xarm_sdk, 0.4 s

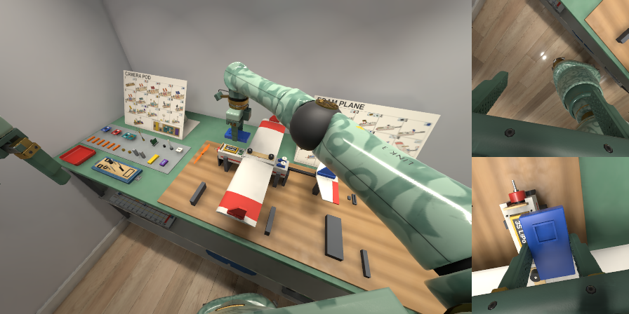R 646 -87 175, 0 1 -100, 87 -49 -1, 49. L 365 342 330, 0 0 -100, 0 -100 0, 110. Base. Head -8 46. Camera 150 -11 562, 69 -10 -72, -14 -99 0
right.set_servo_cartesian([645.6, -86.6, 174.9, -179.7, -0.4, 61.0])
right.set_gripper_position(380)
left.set_servo_cartesian([365.0, 341.8, 329.7, 179.8, -0.1, 0.2])
left.set_gripper_position(850)
base.move(0.0, 0.0, 0.0)
head.move(-7.9, 46.1)

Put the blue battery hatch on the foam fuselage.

right.set_servo_cartesian([643.0, -86.8, 164.7, -179.6, -0.4, 60.5])
right.set_gripper_position(302)
left.set_servo_cartesian([365.1, 341.6, 329.7, 179.8, 0.0, 0.2])
base.move(0.2, 0.0, 0.0)
